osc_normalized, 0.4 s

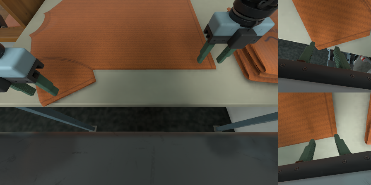R 468 -220 863, 0 0 -100, 0 -100 0, 51. L 357 256 864, -1 1 -100, 0 -100 -1, 52. Base. Head 0 64. Camera 225 0 1122, 44 0 -90, 0 -100 0

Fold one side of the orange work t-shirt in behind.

[0.013, -0.009, -0.150, 0.000, 0.000, 0.000, 0.07, 0.005, 0.001, -0.148, 0.000, 0.000, 0.000, 0.06, 0.000, 0.000, 0.000, 0.000, 0.000]
